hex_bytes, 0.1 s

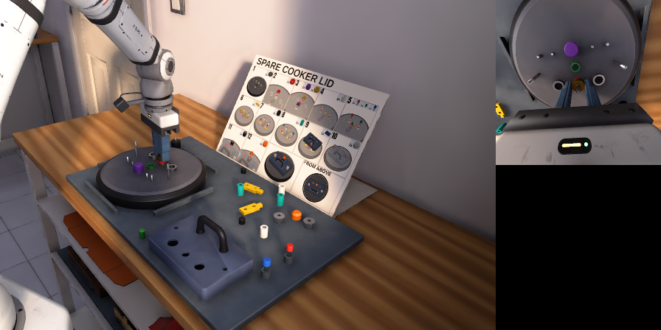R -199 480 913, -1 100 0, -60 0 80, 25. Base. Camera 557, 1 48 87, 100 -3 0

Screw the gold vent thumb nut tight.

800800800800800800FF7800800800
